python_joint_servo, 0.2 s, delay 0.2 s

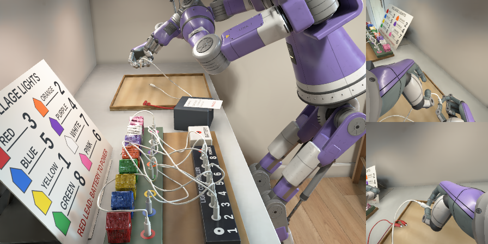R joints 85 64 -77 84 -43 31 172, 568 -222 109, -6 78 -62, 100 8 1, 0, tips 17 37 105, 19 55 108, 6 44 63, -10 42 56. L joints 84 -11 -67 92 2 -112 144, 526 -167 200, 54 -48 -69, -50 -84 20, 13, tips 17 -27 106, 17 -67 107, 7 -43 74, -10 -40 66. Torso joints 424. Base. Camera 463 1141 465, -4 -92 -40, -100 5 -1
right.servo_j([1.480, 1.113, -1.337, 1.464, -0.744, 0.533, 3.003])
right.gripper.move(0.000)
right.move_thumb(0.017, 0.037, 0.105)
right.move_index(0.019, 0.055, 0.108)
right.move_middle(0.006, 0.044, 0.063)
right.move_ring(-0.010, 0.042, 0.056)
left.servo_j([1.459, -0.190, -1.166, 1.611, 0.041, -1.963, 2.512])
left.gripper.move(0.013)
left.move_thumb(0.017, -0.027, 0.106)
left.move_index(0.017, -0.067, 0.107)
left.move_middle(0.007, -0.043, 0.074)
left.move_ring(-0.010, -0.040, 0.066)
torso.move(0.424)
base.move(0.000, 0.000, 0.000)

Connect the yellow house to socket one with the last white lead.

right.servo_j([1.039, 1.082, -0.965, 1.594, -0.137, 0.315, 2.622])
right.move_thumb(0.020, 0.055, 0.094)
right.move_index(0.023, 0.037, 0.094)
left.servo_j([1.550, -0.237, -1.280, 1.412, 0.133, -1.842, 2.644])
left.move_ring(-0.010, -0.041, 0.066)
torso.move(0.423)
